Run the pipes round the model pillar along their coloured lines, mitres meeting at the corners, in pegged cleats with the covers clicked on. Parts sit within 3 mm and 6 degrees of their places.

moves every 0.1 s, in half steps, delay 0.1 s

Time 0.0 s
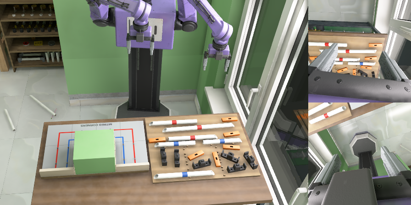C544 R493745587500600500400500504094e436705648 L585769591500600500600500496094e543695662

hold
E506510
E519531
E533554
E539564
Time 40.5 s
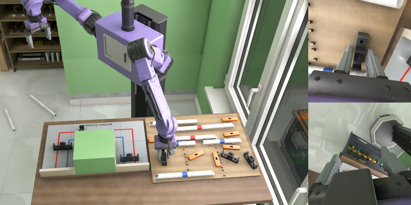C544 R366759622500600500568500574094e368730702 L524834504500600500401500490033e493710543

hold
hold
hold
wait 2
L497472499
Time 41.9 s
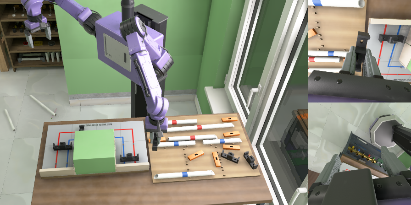C544 R366759622500600500568500574094e368730702 L510802503500600499400500508021e485700566

L331458482502566499500e482500535
L324476482501568502500e490502516
L322484481501568502500
L321488479501568502500
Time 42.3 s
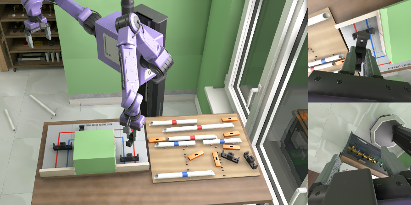C544 R366759622500600500568500574094e368730702 L481795499501600500411501546021e479701574

L320490481501570502500e487518473
L318492480501570502500e487522460
L318490480501570504500e481530454
L319490479501568504500e469544449
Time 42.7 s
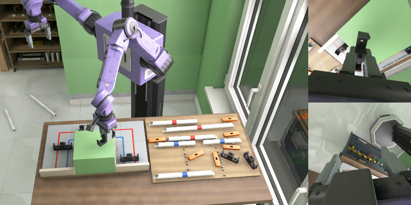C544 R366759622500600500568500574094e368730702 L452793496501600500434501576021e476705569

L322490481501568504500
L324496482499566503500
L331504482499564503500
L352526484499558503500
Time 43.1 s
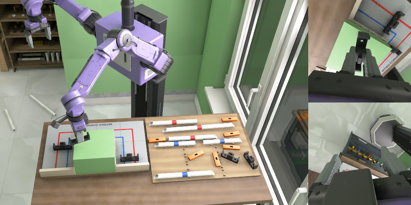C544 R366759622500600500568500574094e368730702 L425792493501600500466500594021e470715560

L378552486501548502500
L415574491501532504500
L448588493501520504500
L472592496
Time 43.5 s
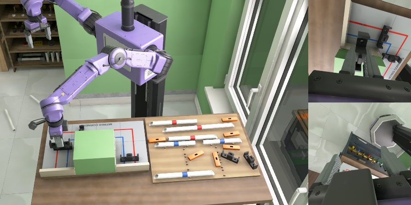C544 R366759622500600500568500574094e368730702 L409801491501600500487500599021e464729552

L487592498
L496592499
L498590501
L500584500
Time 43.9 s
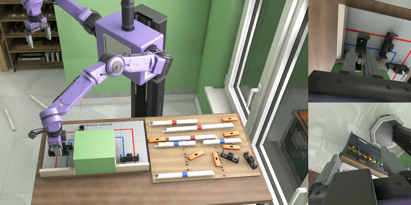C544 R366759622500600500568500574094e368730702 L407816491500600500489500599021e462737550

L500572500
L500546500
L500524500
hold
